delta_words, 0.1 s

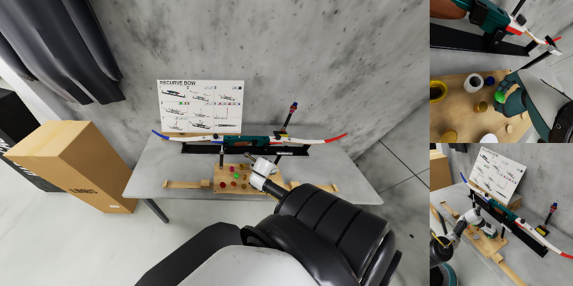R 281 733 438, 0 100 0, 74 0 68, 24, tips 15 27 124, 23 66 125, 6 67 125, -10 40 64, -21 39 57. Base. Head -34 47. Camera 756, 0 73 68, 100 0 0

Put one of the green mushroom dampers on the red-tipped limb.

R up 5 close 15t501509498i500494499m500493498r500500497l501500498 B500500500
